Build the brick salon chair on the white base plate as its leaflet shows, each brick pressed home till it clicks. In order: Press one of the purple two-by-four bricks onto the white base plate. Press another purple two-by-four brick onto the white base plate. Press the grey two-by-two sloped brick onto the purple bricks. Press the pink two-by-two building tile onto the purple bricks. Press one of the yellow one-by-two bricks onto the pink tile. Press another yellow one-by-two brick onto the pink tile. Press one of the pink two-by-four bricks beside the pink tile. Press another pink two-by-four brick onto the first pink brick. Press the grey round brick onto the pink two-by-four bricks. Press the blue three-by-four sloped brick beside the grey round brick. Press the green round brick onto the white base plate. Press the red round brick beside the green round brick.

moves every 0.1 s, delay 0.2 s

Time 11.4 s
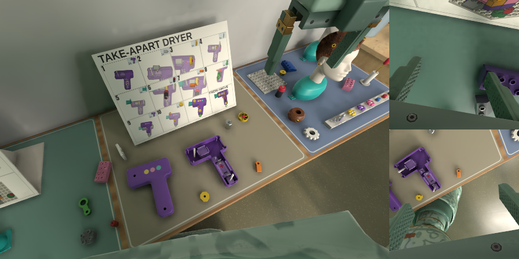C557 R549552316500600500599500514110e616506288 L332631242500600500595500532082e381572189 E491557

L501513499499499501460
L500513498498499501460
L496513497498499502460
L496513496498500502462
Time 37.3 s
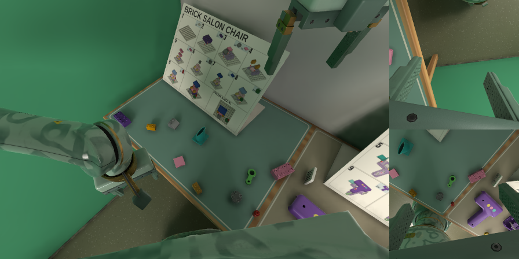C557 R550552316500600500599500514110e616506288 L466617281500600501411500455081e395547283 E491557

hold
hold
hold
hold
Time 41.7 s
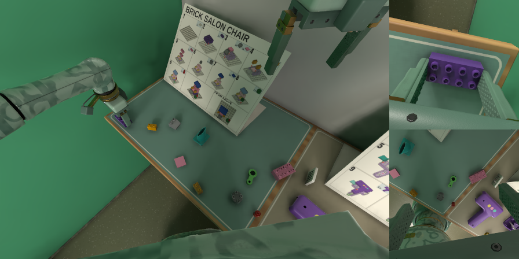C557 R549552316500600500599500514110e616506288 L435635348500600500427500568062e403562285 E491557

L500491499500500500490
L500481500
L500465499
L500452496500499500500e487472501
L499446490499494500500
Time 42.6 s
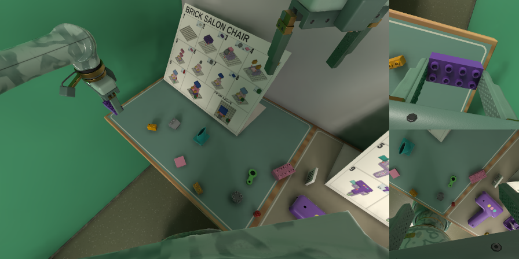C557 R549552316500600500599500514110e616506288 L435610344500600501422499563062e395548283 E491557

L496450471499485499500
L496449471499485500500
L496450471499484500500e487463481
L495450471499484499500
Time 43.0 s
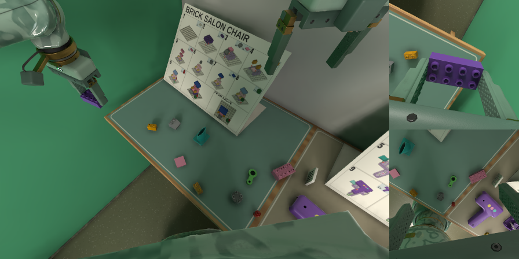C557 R549552316500600500599500514110e616506288 L433589332500600501410500544062e386535276 E491557

L495450471499484500500
L496451472499485500500
L496453473499486500500
L497464479499489499500
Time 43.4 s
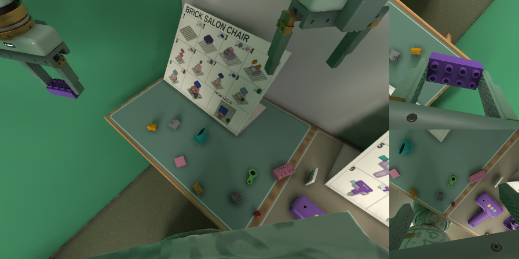C557 R549552316500600500599500514110e616506288 L431568320500600501403500523062e381520267 E491557

L498476486499492500500
L499488493499496500500
hold
hold
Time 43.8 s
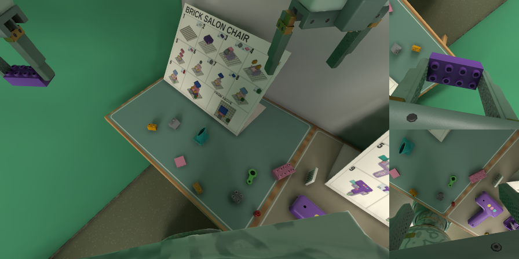C557 R549552316500600500599500514110e616506288 L429552312500600501400500507062e379511260 E491557

hold
B501501496
B504505482
B507510464
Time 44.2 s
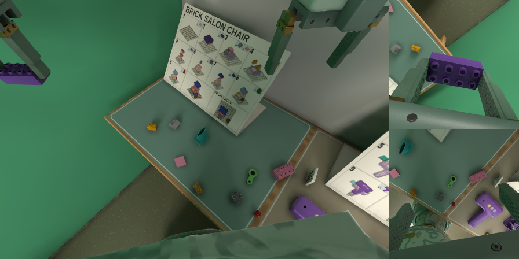C557 R549552316500600500599500514110e616506288 L429552311500600500400500506062e379510260 E491557

B510514449
B513516440
B514516437
B512515442
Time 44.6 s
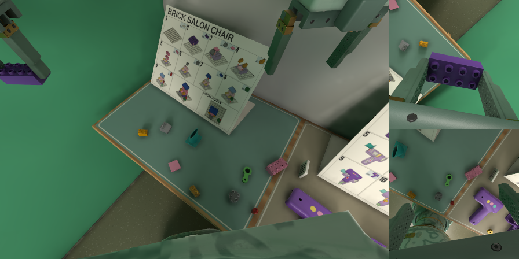C557 R549552316500600500599500514110e615506290 L429552311500600500400500506062e379510257 E491557

B510512453
B506508469
hold
hold
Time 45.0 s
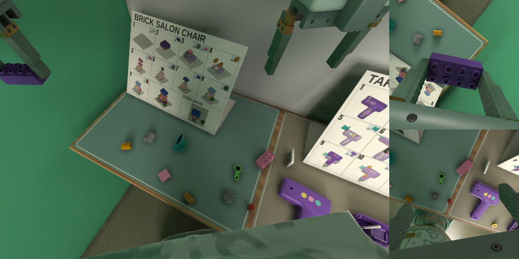C557 R549552316500600500599500514110e615506289 L429552311500600500400500506062e379510258 E491557

R499500499500500500460 B500500500
R494504500500498500460
R486510501500495500460
R475517503500491500479
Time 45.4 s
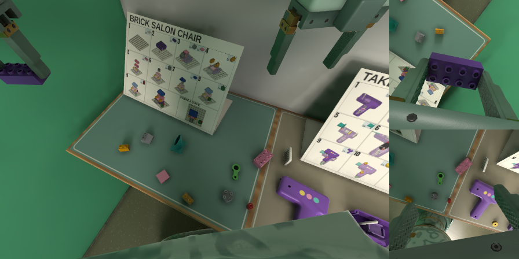C557 R549552316500600500599500515083e615506288 L429551311500600500400500506062e379510260 E491557

R465524503500487500500
R459529504500485500500
R456531504500484501500
R456531504500484501500
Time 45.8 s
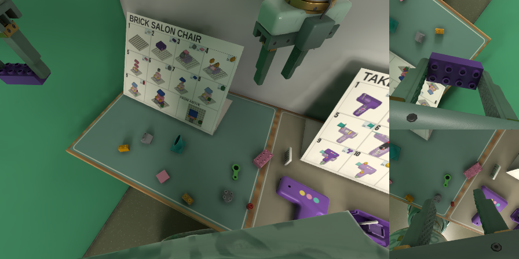C557 R537560318501600500596499530050e608508296 L429552311500600500400500506062e379510260 E491557

R456530504501484501500
R456530505501484501500
R456531505501484501500
R456531505500484501500
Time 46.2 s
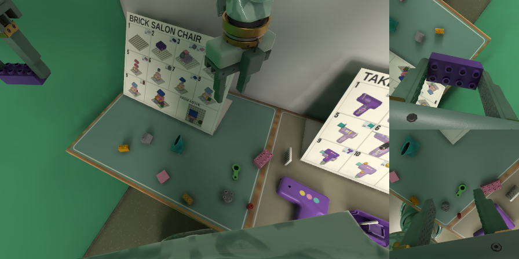C557 R519574319501600500586499551050e592514308 L429552311500600500400500506062e379510260 E491557

R456531505500485501500
R457531504501485501500
R457530504501484501500
R456530505501484501500e458533504
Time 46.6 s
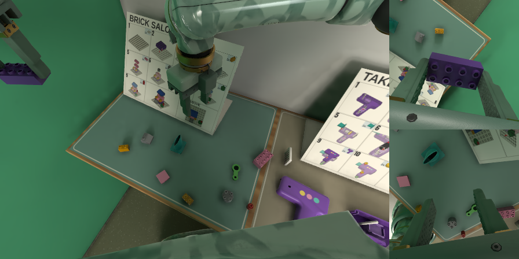C557 R500587322501600499572500569050e574524316 L429552311500600500400500506062e379510260 E491557

R456531505500484501500e457534500
R456531505500484501500
R457530505501484501500
R457531504501484501500
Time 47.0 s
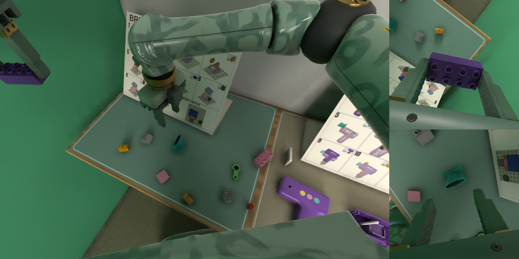C557 R481600324500600499554501584050e556537318 L429551311500600500400500506062e379510260 E491557

R458533505501485501500
R466537504501488501500
R477539502501492501500
R489533501501495500500
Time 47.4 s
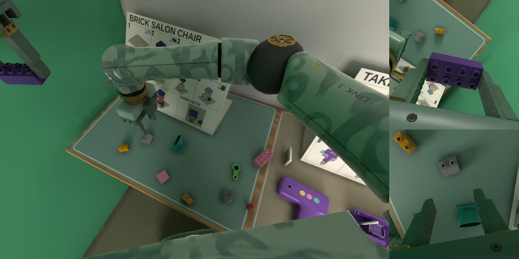C557 R463614326500600499533501594050e536549313 L429551311500600500400500506062e379510260 E491557

R497523501
R500511501
R500503501
hold
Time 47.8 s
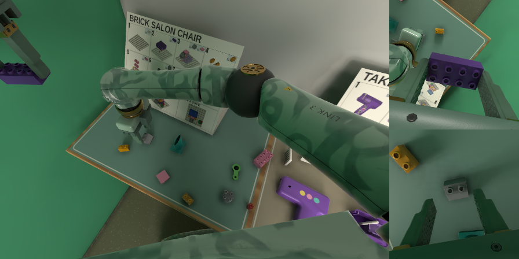C557 R459627326500600499527500596050e527558307 L429551311500600500400500506062e379510260 E491557

hold
R500504501
R500508502
R500512501500500501500
R501514501
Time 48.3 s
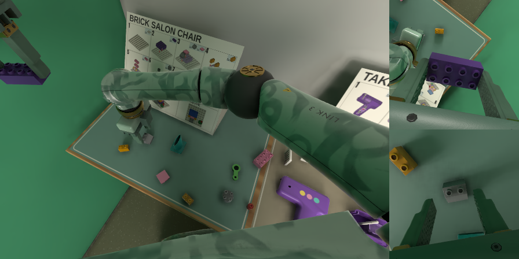C557 R459628327500600500527500596050e527559306 L429551311500600500400500506062e379510260 E491557

R501513500
R500510499
R500505500
hold
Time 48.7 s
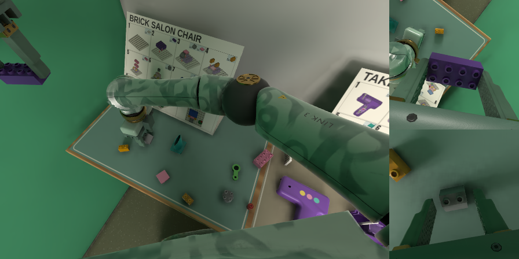C557 R459633327499600500528500596050e526562304 L429551311500600500400500506062e379510260 E491557

hold
R500499499501500500460
R500499499501500500460
R500499500500500500469
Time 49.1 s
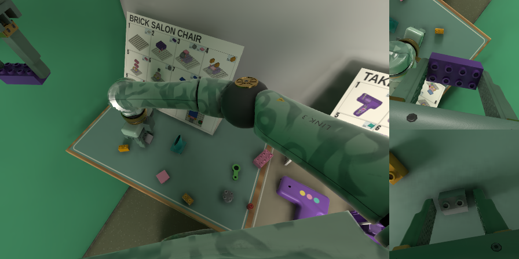C557 R459635327499600500527500596050e526563304 L429551311500600500400500506062e379510260 E491557

hold
R500498499
R500492499
R501482500
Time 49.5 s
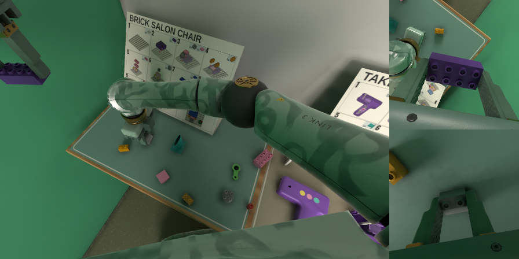C557 R459635327499600500527500596031e526563304 L429551311500600500400500506062e379510260 E491557

R502467500
R505454501
R514450500
R526453500e531469519
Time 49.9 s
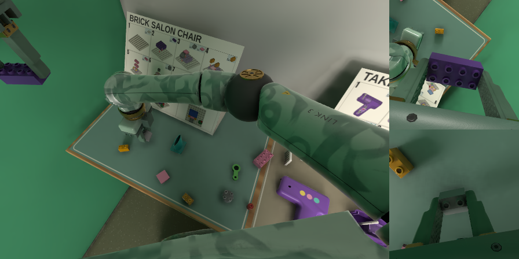C557 R459627327499600501527500596031e528559307 L429551311500600500400500506062e379510260 E491557

R535458500
R540461499
R542462499
R542461499
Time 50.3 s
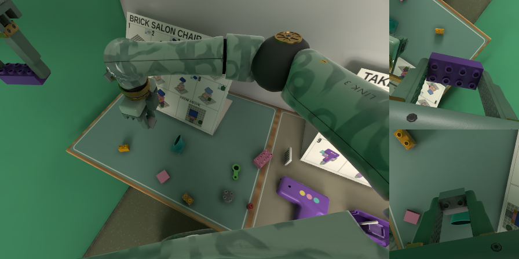C557 R468608327499600501527499596031e540547314 L429552311500600500400500506062e379510260 E491557

R542462499
R542462499
R542462499
R542462500
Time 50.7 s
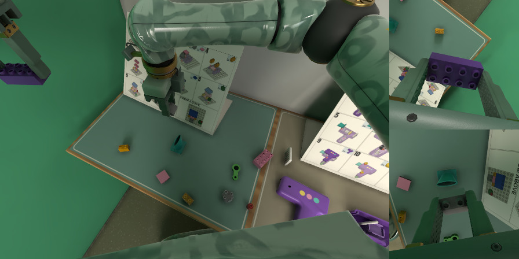C557 R486592327499600501527499596031e559535318 L429552311500600500400500506062e379510260 E491557

R542462500
R542462499
R542462499
R542462499
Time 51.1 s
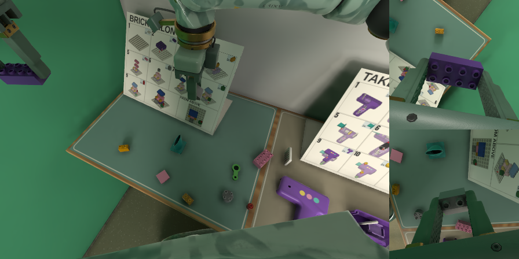C557 R504576327499600501527500596031e576524316 L429552311500600500400500506062e379510260 E491557

R541463499
R538465499
R529473500
R519482500
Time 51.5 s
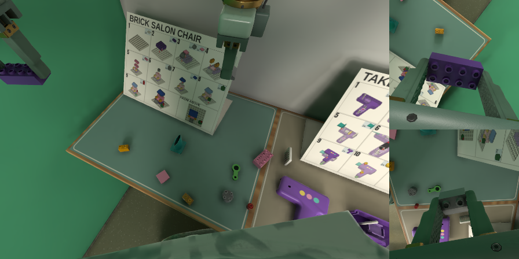C557 R521560326499600501527500596031e592515309 L429552311500600500400500506062e379510260 E491557

R510491500
hold
hold
hold
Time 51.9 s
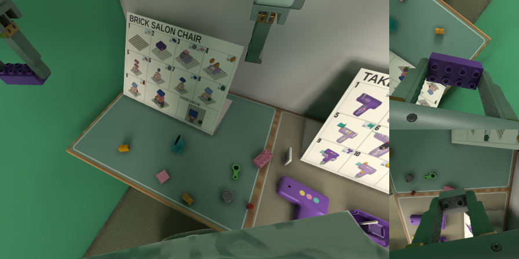C557 R530552326499600500527500596031e598511304 L429552311500600500400500506062e379510260 E491557

B499498499
B496494495
B492487490
B488479485
B484473481
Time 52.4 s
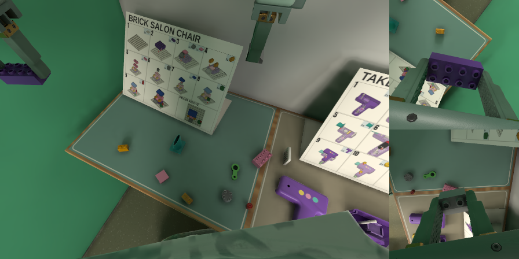C557 R530552326500600500527500596031e599510304 L429552311500600500400500506062e380510260 E491557

B480467477
B477463473
B475459470
B474457468
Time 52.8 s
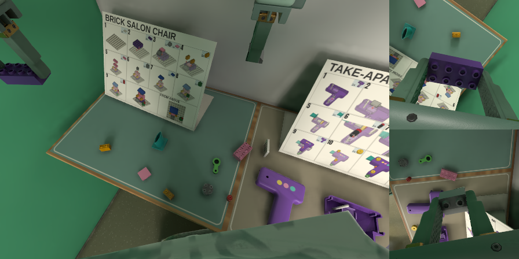C557 R530552326500600500527500596031e599510304 L429552311500600500400500506062e379510260 E491557

B473455468
B472455467
B472456468
B474458469
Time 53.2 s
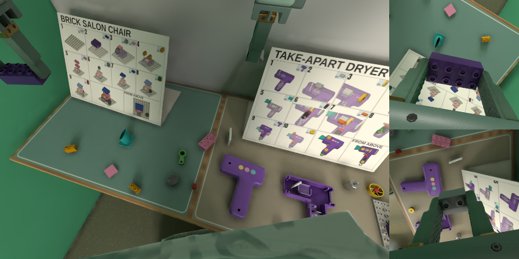C557 R530552326500600500527500596031e598510304 L429552311500600500400500506062e379510260 E491557

B476461472
B479465475
B482470479
B486476483
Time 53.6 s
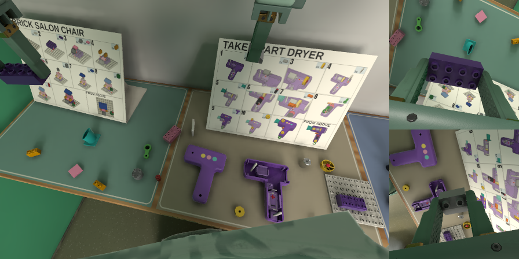C557 R530552326499600500527500596031e598511304 L429552311500600500400500506062e379510260 E491557

B490483487
B494490492
B498495497
B499494496
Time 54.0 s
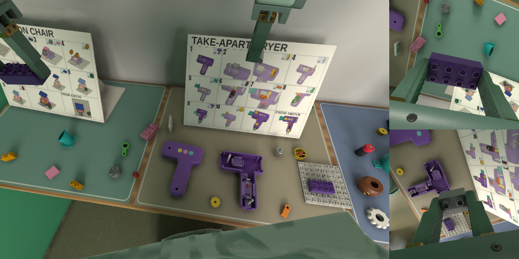C557 R530552326499600500527500596031e598511304 L429551311500600500400500506062e378510260 E491557

B497486491
B494477485
B492469481
B490462476
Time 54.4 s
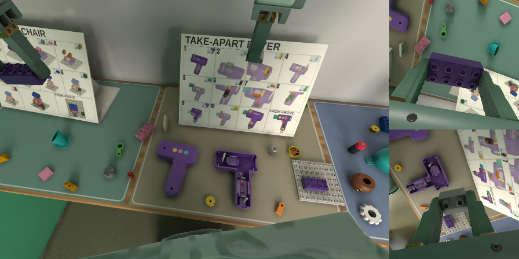C557 R530551326500600500527500596031e600510304 L429552311501600500400501506062e380510260 E491557

B489456473
B488452470
B486449468
B486447466
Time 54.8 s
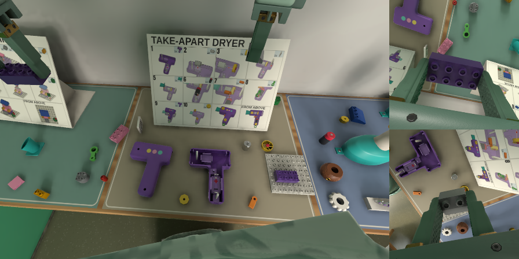C557 R530552326500600500527500596031e599510304 L429552311500600500400500506062e379510260 E491557

B486447466
B486449467
B487452470
B489457472
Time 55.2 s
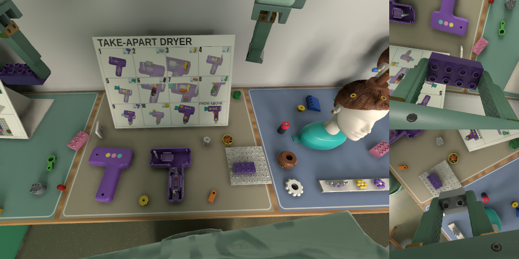C557 R530552326499600500527500596031e598511304 L429552311500600500400500506062e379510260 E491557

B490462476
B492468480
B494476485
B496485490
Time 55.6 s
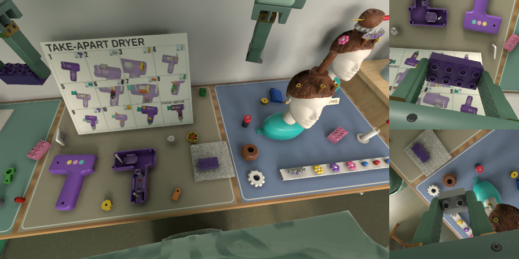C557 R530552326499600500527500596031e598511304 L429552311500600500400500506062e379510260 E491557

B498493496
hold
hold
hold
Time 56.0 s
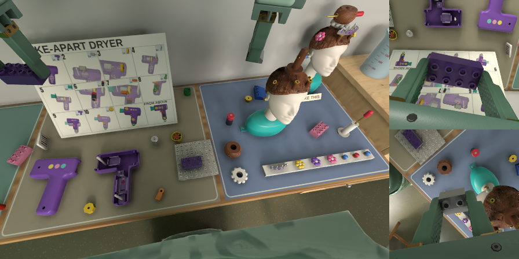C557 R530552326499600500527500596031e598511304 L429552311500600500400500506062e379510260 E491557

hold
L507505499
L514512499500499500500
L524522500500498500500
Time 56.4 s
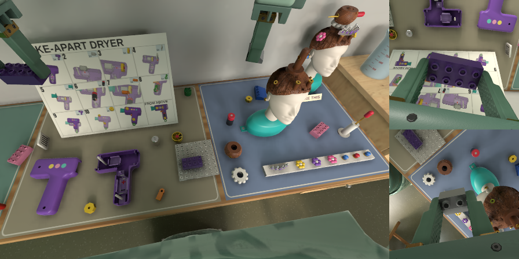C557 R530552326500600500527500596031e598510304 L429552311500600500400500506062e379510260 E491557

L534531500500497500500
L539536499500496500500
L541537499501496500500
L541537499501496499500
